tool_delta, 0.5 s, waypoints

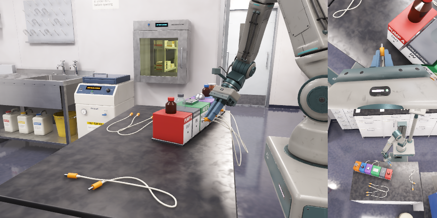R 171 233 833, -57 78 -24, -38 0 93, 12. Base. Camera 1203, 0 24 97, 100 -1 0

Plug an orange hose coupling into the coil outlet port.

R375608398477498528489 B500500500
